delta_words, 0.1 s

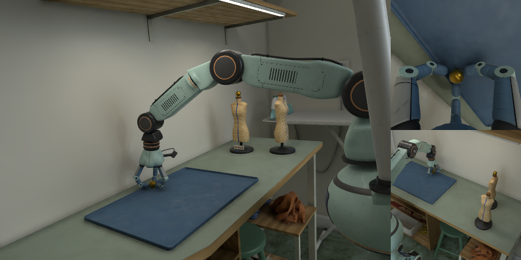R -198 407 1082, -10 99 7, -9 7 -99, 36, tips 0 -26 132, 22 13 133, -22 13 132. Base. Camera 419, -2 19 98, 100 9 0

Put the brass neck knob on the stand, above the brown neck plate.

R right 0 close 6t500506500i496497500m504498500
